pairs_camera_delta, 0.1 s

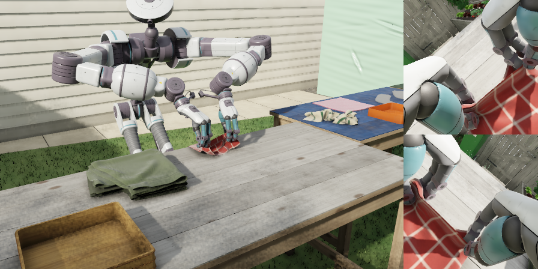R -3 36 1494, 8 97 24, 69 12 -71, 0, tips 23 59 152, 30 75 154, 6 59 152. L 119 11 1561, 8 97 24, -30 -21 93, 0, tips 23 -50 151, 29 -70 154, 6 -70 153. Base. Camera 1383, -2 -94 -33

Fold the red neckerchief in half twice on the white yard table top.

R: position x=+11 y=+5 z=-18 rotation rx=-1.1 ry=+0.2 rz=-0.5 thumb thumb_x=+2 thumb_y=+24 thumb_z=-13 index index_x=-1 index_y=-17 index_z=-6 middle middle_x=+0 middle_y=-5 middle_z=-3 | L: position x=+12 y=+5 z=-19 rotation rx=-1.4 ry=+0.2 rz=-0.4 thumb thumb_x=+2 thumb_y=-23 thumb_z=-10 index index_x=+0 index_y=+17 index_z=-7 middle middle_x=+0 middle_y=+7 middle_z=-4 | base forward=+0 left=+0 turn_left=+0.0
